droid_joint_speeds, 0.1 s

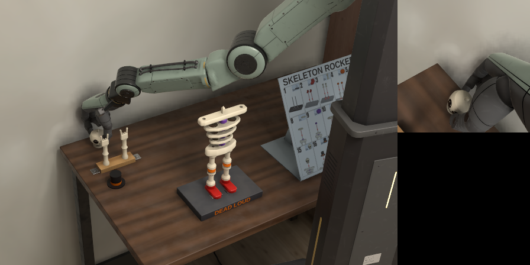R joints -61 33 41 -26 -43 44, 447 582 39, 0 0 -100, 85 53 0, 28, tips 19 23 149, 20 88 150, 8 52 89, -13 48 79. Torso joints 726. Base. Camera -1129 776 1216, 76 -25 -60, -28 -96 3

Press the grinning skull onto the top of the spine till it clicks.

[0.00, 0.00, 0.00, 0.00, 0.00, 0.00, 0.89, 0.001, 0.024, -0.011, 0.011, -0.013, -0.011, 0.000, 0.000, 0.000, 0.000, 0.000, 0.000, 0.000, 0.000, 0.000, 0.00]
